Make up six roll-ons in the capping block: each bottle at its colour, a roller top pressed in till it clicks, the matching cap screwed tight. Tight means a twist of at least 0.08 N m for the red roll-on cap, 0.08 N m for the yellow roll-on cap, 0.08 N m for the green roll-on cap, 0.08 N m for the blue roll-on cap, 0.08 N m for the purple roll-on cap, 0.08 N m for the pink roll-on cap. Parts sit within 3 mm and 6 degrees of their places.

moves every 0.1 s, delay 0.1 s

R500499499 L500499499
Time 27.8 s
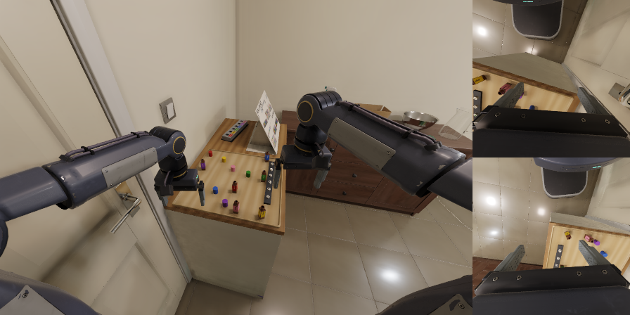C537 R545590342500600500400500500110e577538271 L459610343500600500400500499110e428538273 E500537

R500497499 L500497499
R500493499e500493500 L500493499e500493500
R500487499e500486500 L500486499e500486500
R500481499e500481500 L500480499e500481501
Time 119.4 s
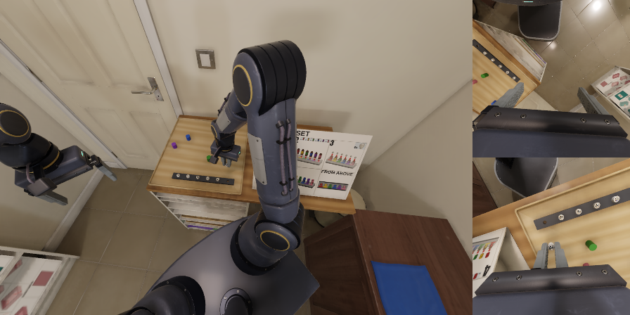C555 R491660357500600500406500534013e514536319 L404606303500600500419500442110e418533227 E465555

R513492553
R518496551
R525498549
R531499546
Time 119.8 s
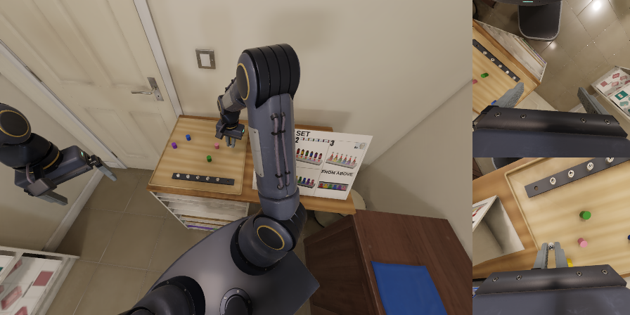C555 R495654380500600500406500534013e515541328 L404606303500600500419500442110e418533227 E465555

R536500541500499500500
R541500537
R545499532
R547499528501500500500
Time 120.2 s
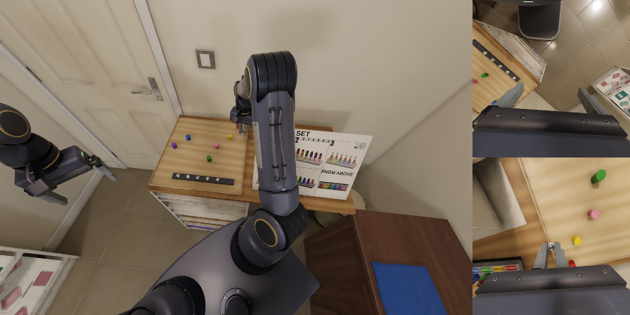C555 R512654402500600499406500533013e520549339 L404606303500600500419500442110e418533227 E465555

R550499525
R550500522
R552500519
R552501516
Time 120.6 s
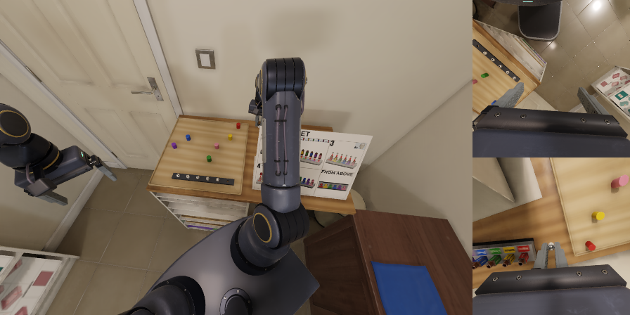C555 R533654413500600500406500533013e528555346 L404606303500600500419500442110e418533227 E465555

R548501514
R541503511501499500500
R531507506
R518510503
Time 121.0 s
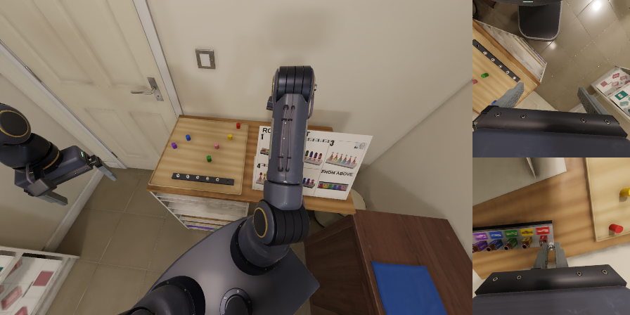C555 R552655419500600500405500533013e537562352 L404606303500600500419500442110e418533227 E465555

R507510501
R502507500
R500504499
R500501498
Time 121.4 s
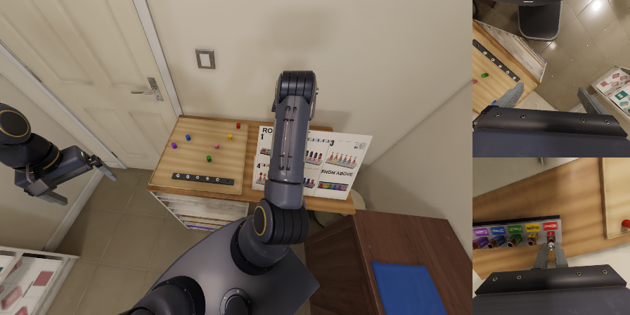C555 R559659421500600500405500532013e539565354 L404606303500600500419500442110e418533227 E465555

hold
hold
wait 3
R499499498
hold
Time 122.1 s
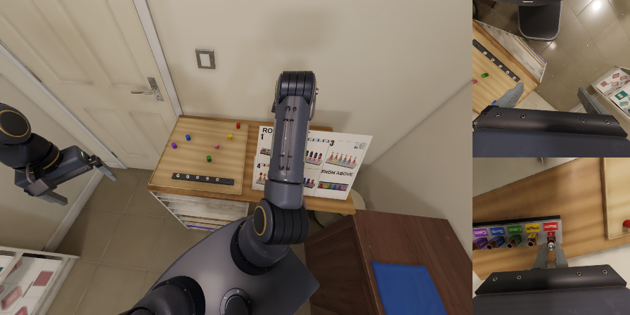C555 R559660421500600500405500532013e539565354 L404606303500600500419500442110e418533227 E465555

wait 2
R499500499
R499502499
R500505499
R500507499
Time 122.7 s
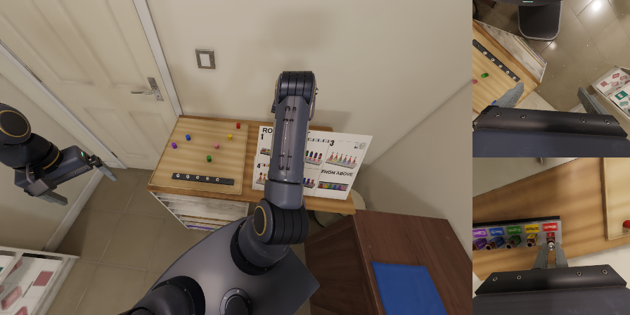C555 R558661421500600500405500532013e539565354 L404606303500600500419500442110e418533227 E465555

R500508499
R500508498
R500507498
R500509498
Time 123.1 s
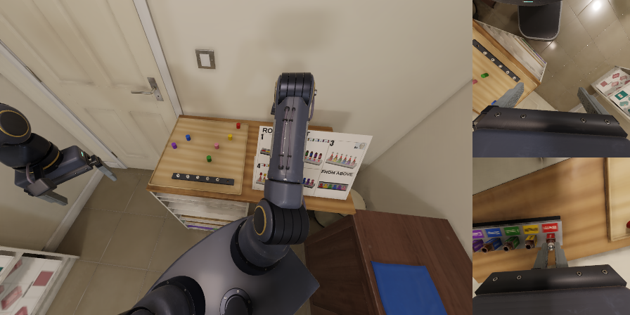C555 R559663421500600501405500532013e539567355 L404606303500600500419500442110e418533227 E465555

hold
R499507498
R499501498
R499496498
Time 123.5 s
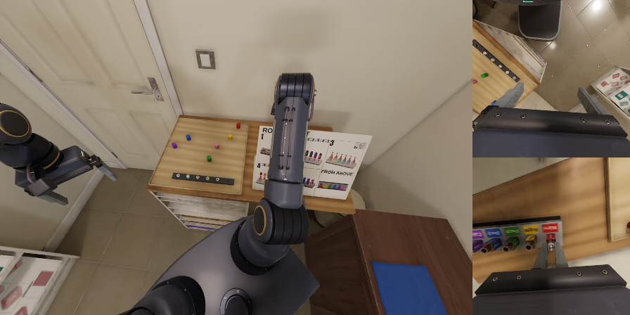C555 R559664422500600501405500532013e539567356 L404606303500600500419500442110e418533228 E465555

R500495499
R500495499
hold
hold
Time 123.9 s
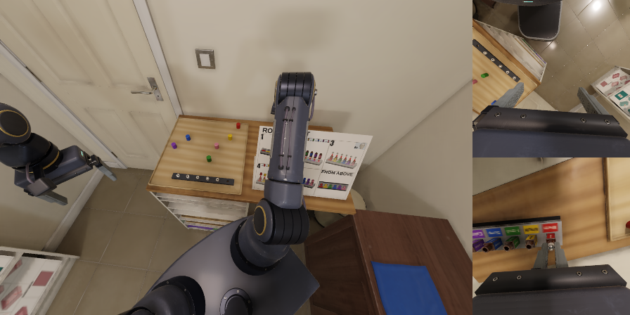C555 R558663421500600500405500532013e539566355 L404606303500600500419500442110e418533227 E465555

R500500498
R500502498500500500514
R500502499
hold
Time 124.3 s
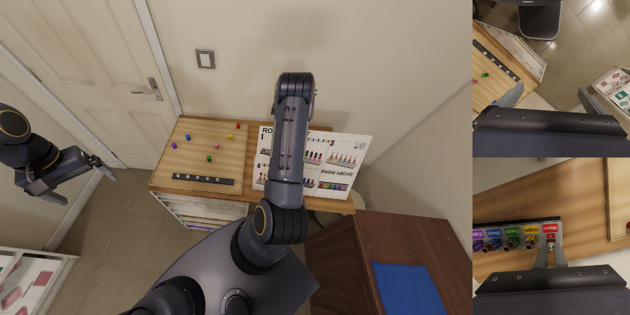C555 R558663421500600500405500532013e539567355 L404606303500600500419500442110e418533227 E465555

hold
hold
hold
R499497498
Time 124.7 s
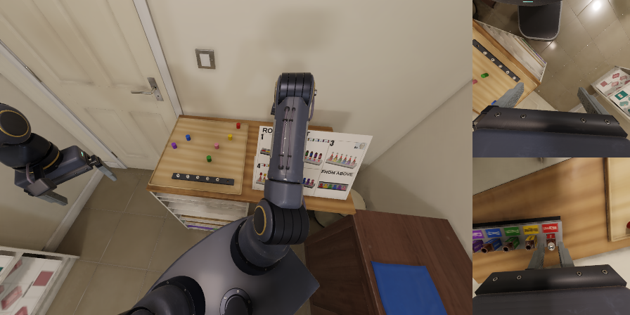C555 R558664421500600500405500532027e539567355 L404606303500600500419500442110e418533227 E465555

R498489498
R494481497
R478480494
R460485490
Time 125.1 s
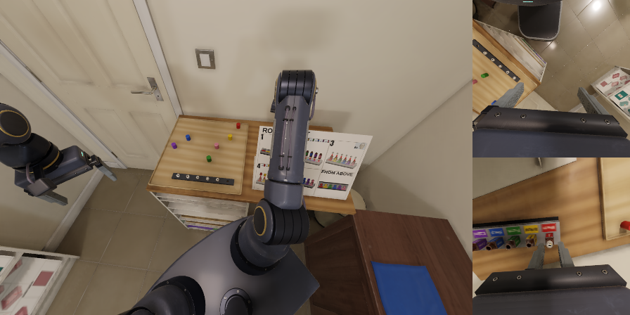C555 R557659421500600500405500532027e539564353 L404606303500600500419500442110e418533227 E465555

R449490486
R448494482
R449496478
R449497475e475485485
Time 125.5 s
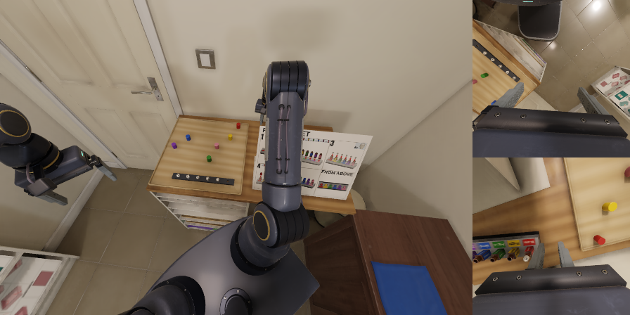C555 R535655414500600500405500532027e530556348 L404606303500600500419500442110e418533227 E465555

R451498473
R453499470
R456499467
R458499464
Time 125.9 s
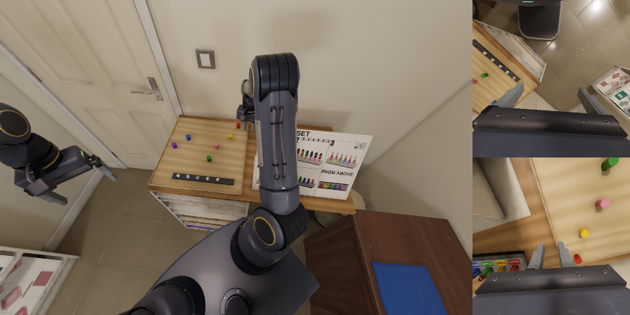C555 R516655404500600500405500532027e521549340 L404606303500600500419500442110e418533227 E465555

R461499461
R462499458
R466500455
R469500453
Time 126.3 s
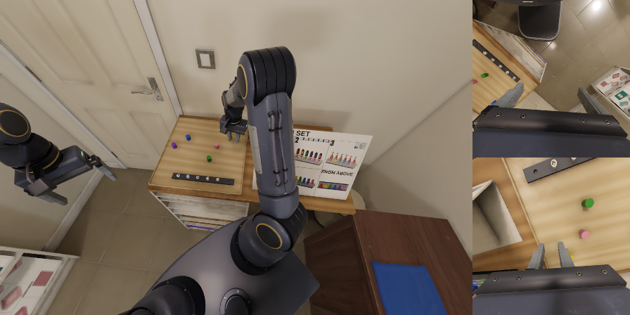C555 R498655387500600501405500532027e515543331 L404606303500600500419500442110e418533227 E465555

R472502452
R476506451
R479511451
R482517452
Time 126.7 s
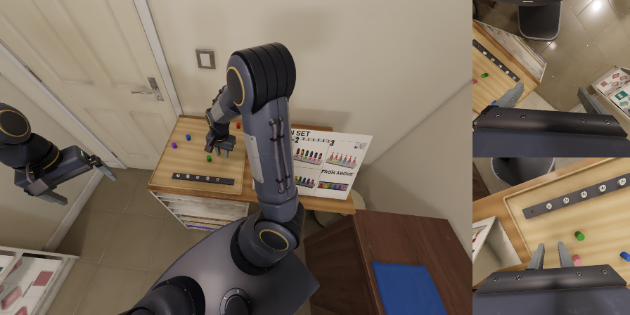C555 R485657364500600501405500532027e511538321 L404606303500600500419500442110e418533227 E465555

R487524462
R492529472499501500500
R496527485
R499522493
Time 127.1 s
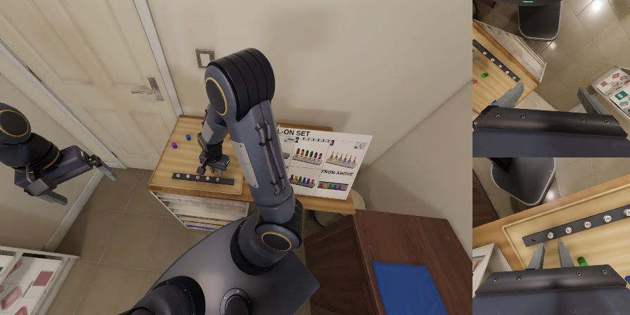C555 R480666350500600500406500533027e503540319 L404606303500600500419500442110e418533227 E465555

R501514498
R501507499
hold
hold
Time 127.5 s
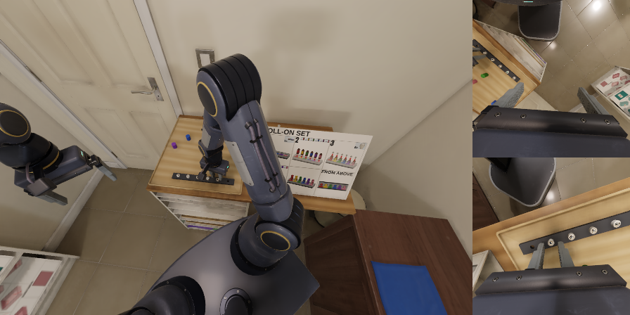C555 R479673348500600500406500533027e499543322 L404606303500600500419500442110e418533227 E465555

hold
hold
hold
R501500500
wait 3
R501505500
R501510500
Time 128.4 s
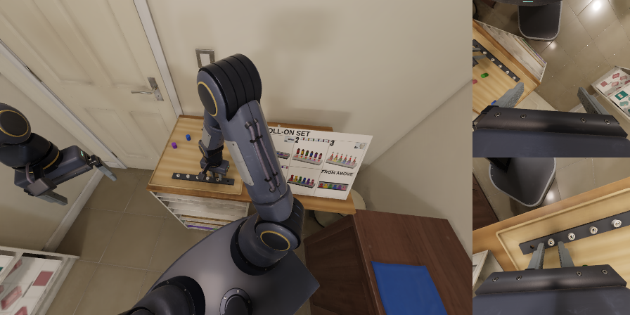C555 R480674349500600500406500533027e499543323 L404606303500600500419500442110e418533227 E465555

R501512500
R501510499
R501506499
R501503499
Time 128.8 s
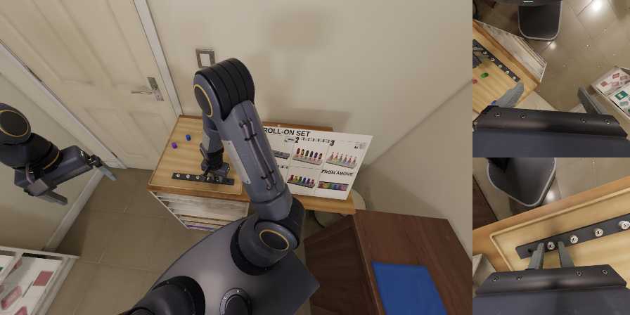C555 R480678349500600500406500533027e496547326 L404606303500600500419500442110e418533227 E465555

hold
hold
R500500500500500501473
hold
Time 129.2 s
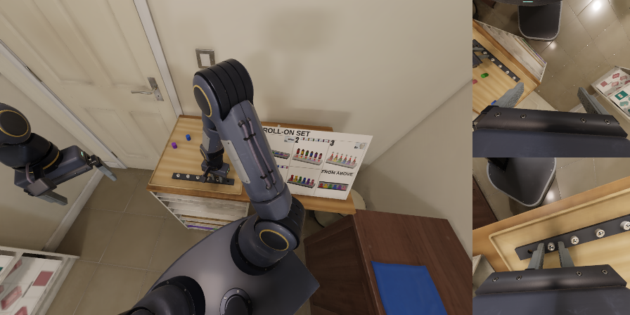C555 R480679349500600500406500533027e496547326 L404606303500600500419500442110e418533227 E465555

R501499499
hold
hold
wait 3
R500490500
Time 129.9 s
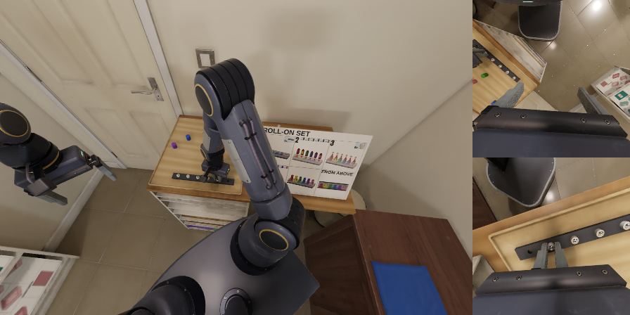C555 R480679349500600500406500533013e496547327 L404606303500600500419500442110e418533227 E465555

R501478500
R502465502
R504458507
R508457517
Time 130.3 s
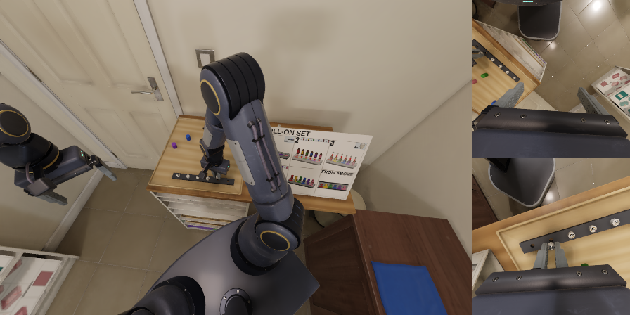C555 R480673349499600500406499533013e501541321 L404606303500600500419500442110e418533227 E465555

R513461528
R518475537500500499500
R522487544
R524495547
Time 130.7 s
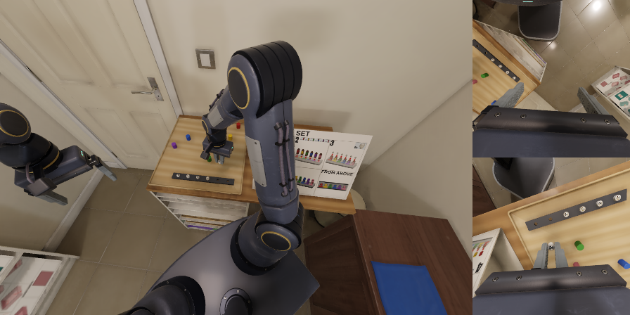C555 R485655361500600500406500533013e512536318 L404606303500600500419500442110e418533227 E465555

R525499546
R527500546
R529499543501499500500
R531499542
